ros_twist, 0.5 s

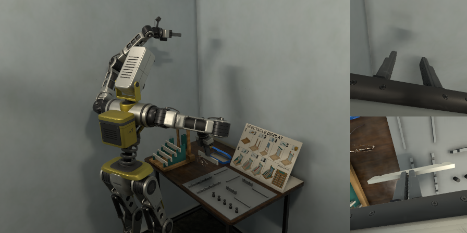R 323 -322 177, 19 -8 -98, -38 -92 0, 5. L 538 -8 848, 91 -39 -17, -39 -92 0, 48. Base. Camera -1162 -1115 1018, 78 53 -33, 54 -84 -6

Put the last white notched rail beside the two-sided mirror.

right_twist: {linear: {x: 0.093, y: 0.205, z: 0.030}, angular: {x: 0.00, y: 0.00, z: 0.00}}
right_gripper: {position: 0.000}
left_twist: {linear: {x: 0.000, y: 0.000, z: 0.000}, angular: {x: 0.00, y: 0.00, z: 0.00}}
left_gripper: {position: 0.048}
cmd_vel: {linear: {x: 0.000, y: 0.000}, angular: {z: 0.000}}
